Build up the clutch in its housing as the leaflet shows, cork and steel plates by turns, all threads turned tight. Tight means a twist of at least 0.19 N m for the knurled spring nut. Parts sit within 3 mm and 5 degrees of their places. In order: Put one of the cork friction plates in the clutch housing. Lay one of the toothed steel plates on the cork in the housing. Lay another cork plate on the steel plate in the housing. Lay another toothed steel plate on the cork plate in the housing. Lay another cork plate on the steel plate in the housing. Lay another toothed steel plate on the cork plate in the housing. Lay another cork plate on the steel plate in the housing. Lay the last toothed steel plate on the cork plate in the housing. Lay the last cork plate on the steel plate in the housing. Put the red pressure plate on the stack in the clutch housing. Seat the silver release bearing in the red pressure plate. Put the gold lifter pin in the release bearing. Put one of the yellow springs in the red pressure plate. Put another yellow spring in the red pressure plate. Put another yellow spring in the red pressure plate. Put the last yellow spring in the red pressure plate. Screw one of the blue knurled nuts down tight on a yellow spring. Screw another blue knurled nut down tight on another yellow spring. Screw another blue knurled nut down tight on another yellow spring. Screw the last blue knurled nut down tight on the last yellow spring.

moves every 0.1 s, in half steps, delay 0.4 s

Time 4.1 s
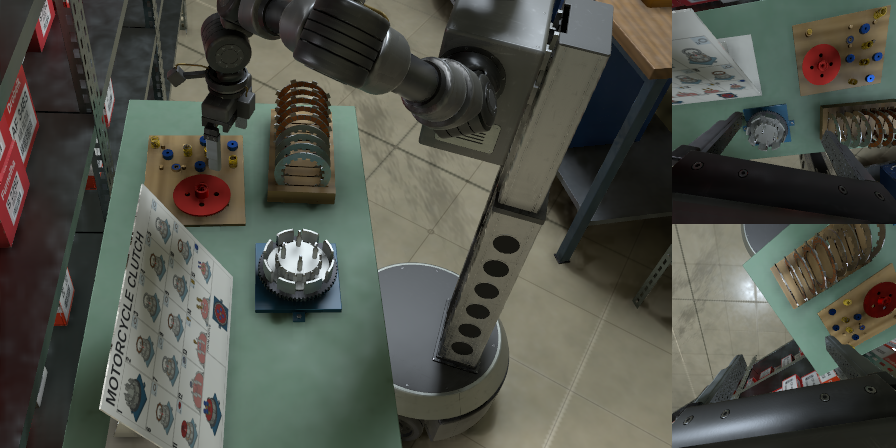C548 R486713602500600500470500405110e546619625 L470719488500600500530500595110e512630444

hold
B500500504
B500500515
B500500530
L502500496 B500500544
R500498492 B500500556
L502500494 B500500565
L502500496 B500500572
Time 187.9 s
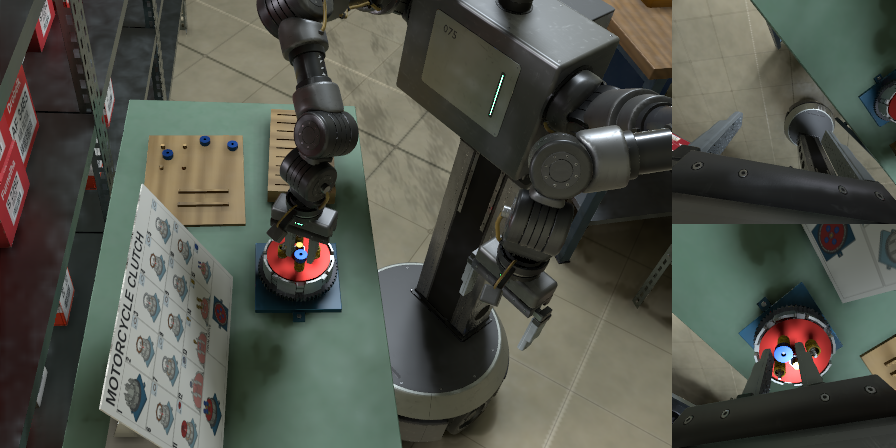C548 R505762462500600500401500515031e496662516 L578719402500600500438500579110e638631411

R500500502500376500500e500500500
R500500500500376500500e500498500
R500500502500376500500e504496498
R500498500500376500500
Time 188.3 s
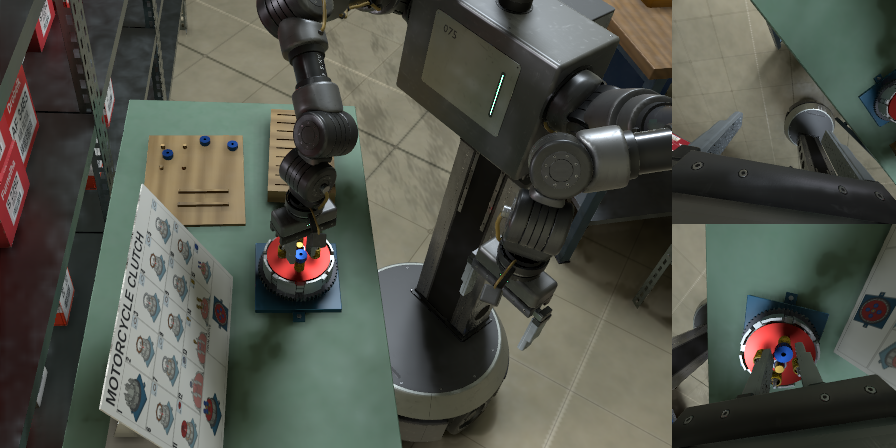C548 R505762462500600500419500441031e496662516 L578720402500600500438500579110e637630411

R500500500500384500500
R500500500500426500500
R500500502500470500500
hold
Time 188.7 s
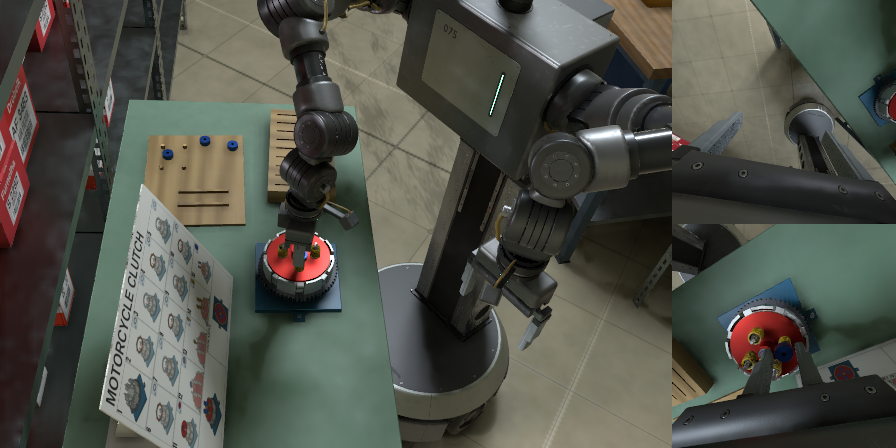C548 R505762462500600500494500400031e496662516 L578720402500600500438500579110e637630411

hold
R500500500
R502500500500528500480
R502500500500574500500
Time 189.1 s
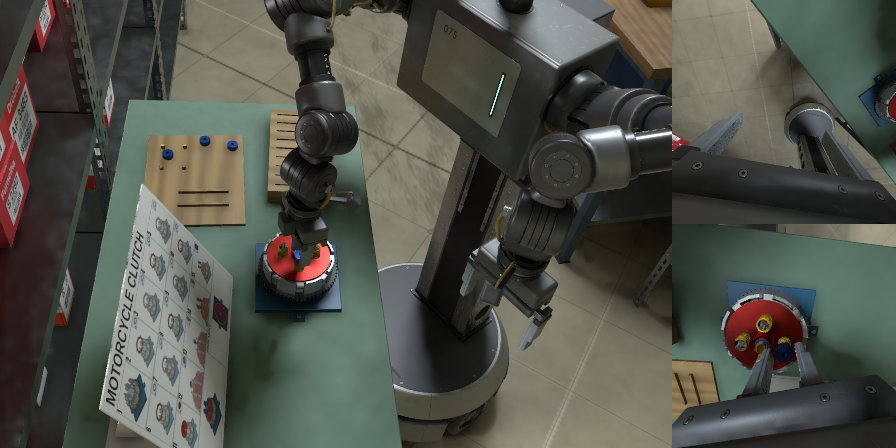C548 R505762462500600500538500408031e499658516 L578719402500600500438500579110e637630411

R500500500500608500500
R498500500500620498500
R500500500500624498500
R498500500500624500500
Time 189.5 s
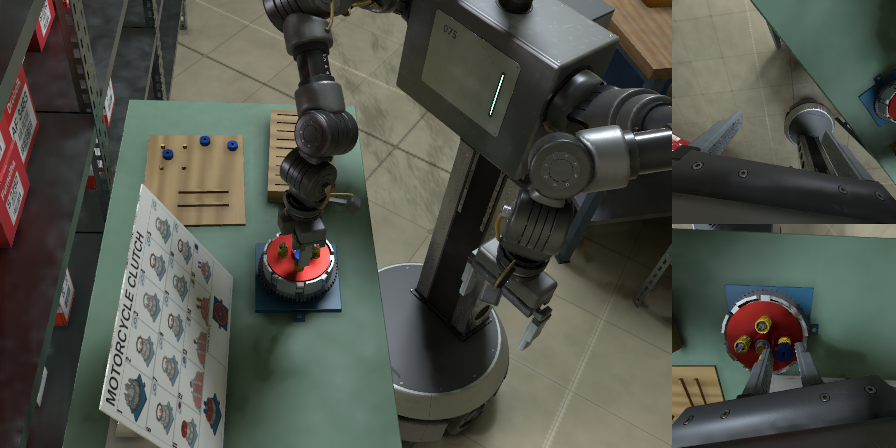C548 R506762462500600500525500403026e499659516 L578719402500600500438500579110e637630411

R500500500500624500500
R500500500500622500500
R500500500500622500500
R500500500500622500500e494514502
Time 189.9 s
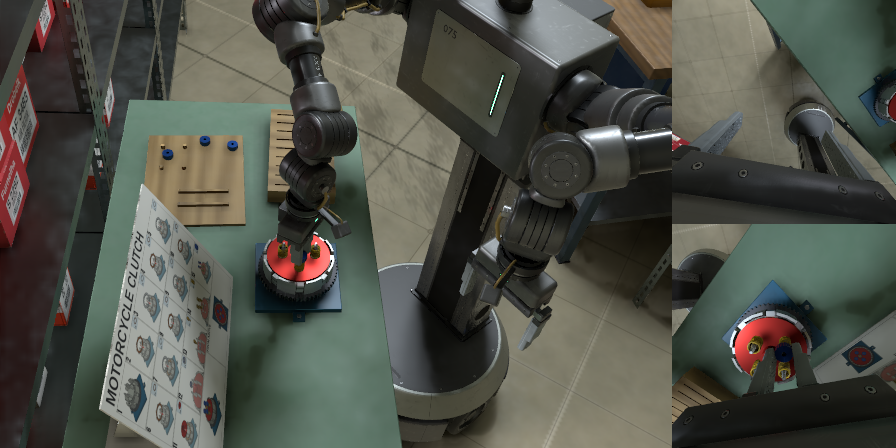C548 R506762462500600500443500418023e494665517 L578719402500600500438500579110e638631411

R500500500500624500500
R500500500500624500500e500500500
R498500500500624500500e502494500
R498498500500622500500e502498498
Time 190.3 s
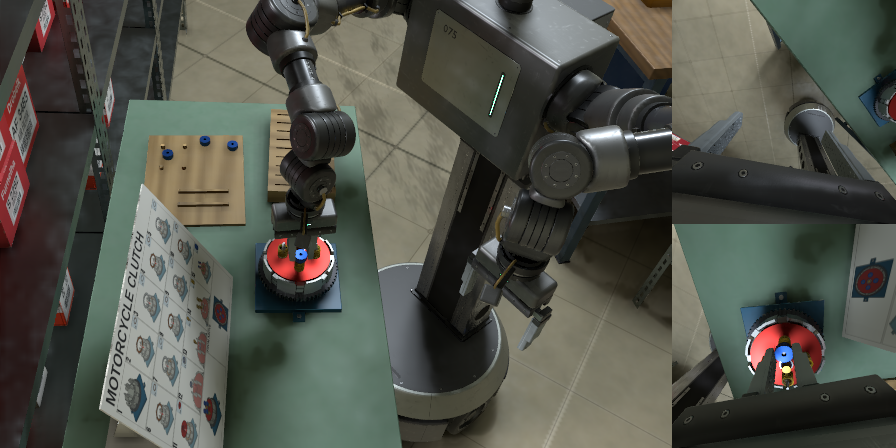C548 R506762462500600500400500502023e491672518 L578719402500600500438500579110e638631411

R498498500500624500500e500500500
R500498500500624500500e502498498
R500498500502624500500e502500498
R500498500502624500500e502500498
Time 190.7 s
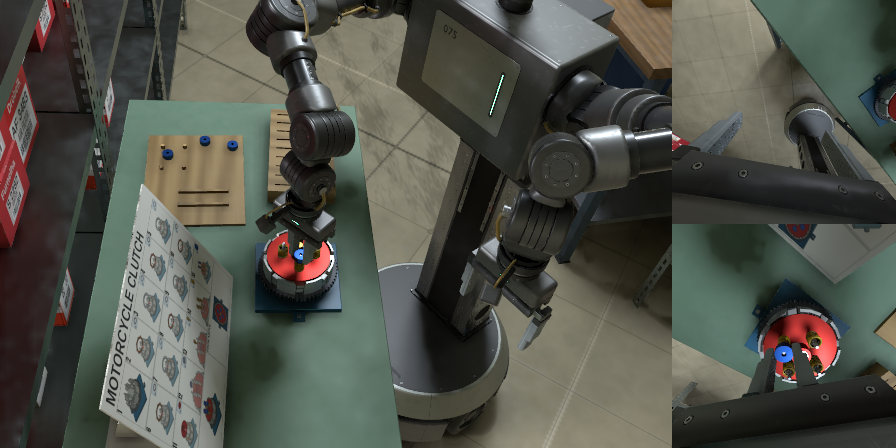C548 R506762462500600500430500571023e491672518 L578719402500600500438500579110e637631411

R500498500500624500500e500500500
R500498500500624500500e502494500
R500498500500624500500e500500500
R500498500500622500500e500500500
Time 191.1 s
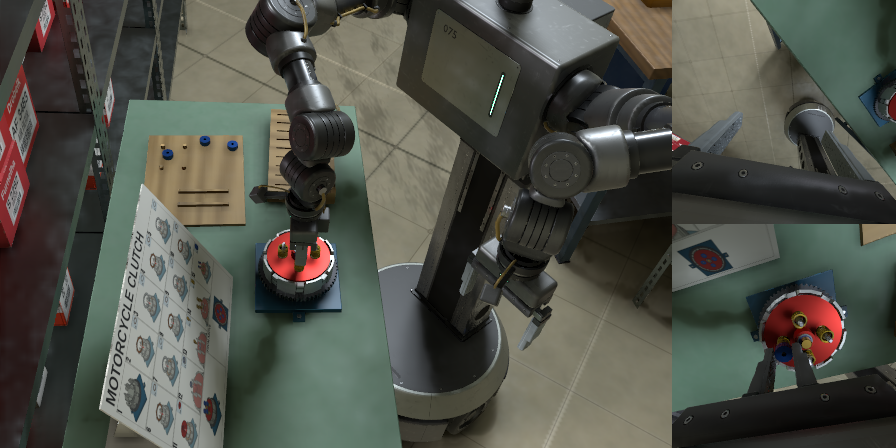C548 R506763462500600500511500599023e491672518 L578719402500600500438500579110e637630411

R500498500500624500500e502498498
R500498500502622500500e502500498
R498498500500624500500e500500500
R498498500500622500500
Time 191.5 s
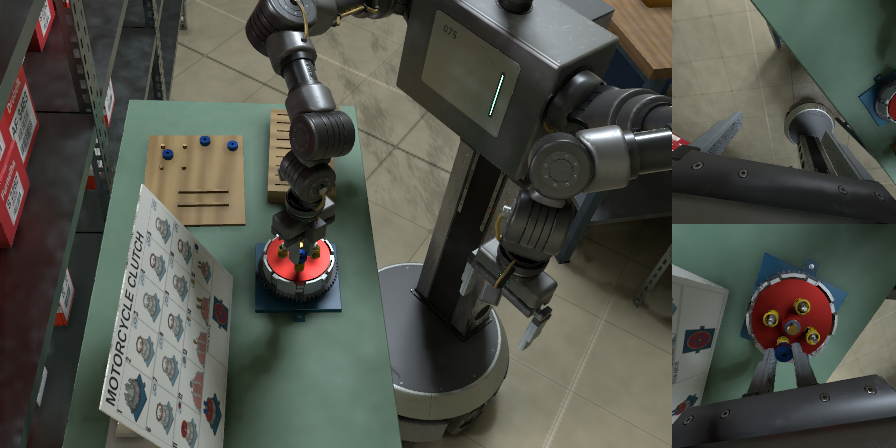C548 R506763462500600500584500555023e491672518 L578719402500600500438500579110e637631411

R498498500500596500500
R498498500500552500500
hold
hold
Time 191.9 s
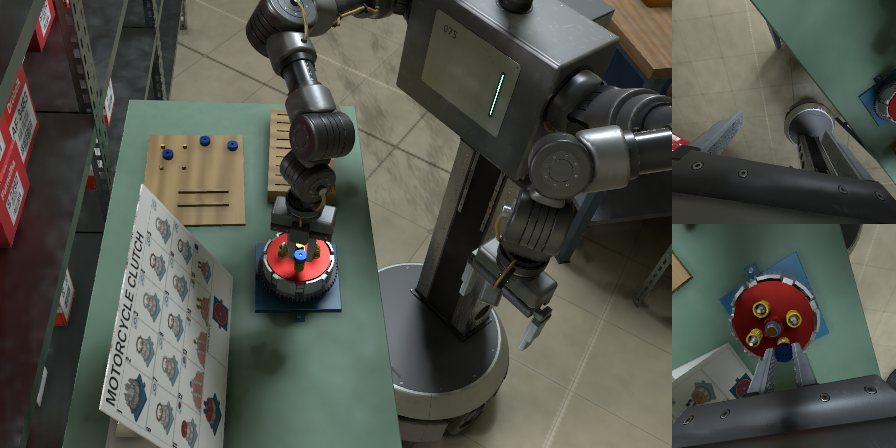C548 R506763462500600500596500471023e491672518 L578720402500600500438500579110e637630411

hold
R500498500500450500510
R500498500500400500508e510470498
R500498502498376500500
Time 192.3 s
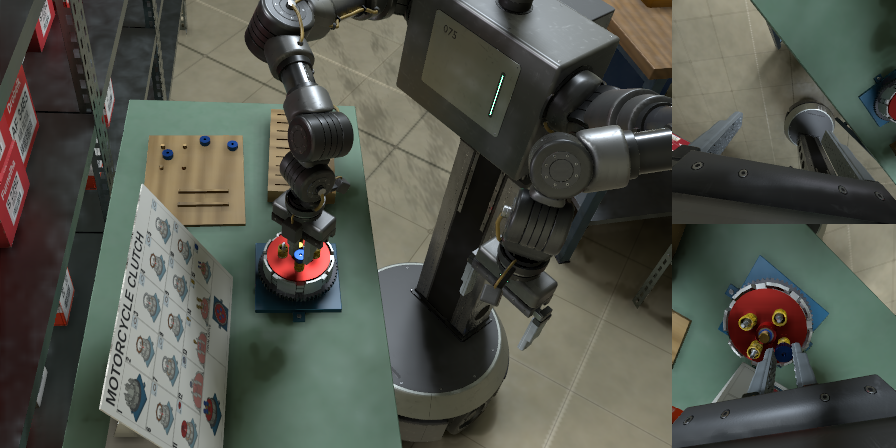C548 R506763462501600500580500441023e490675518 L578719402500600500438500579110e638631411

R500500502498376500500
R500500502500376500500e514472496
R500500500500376500500
R502500500500376500500e520466494
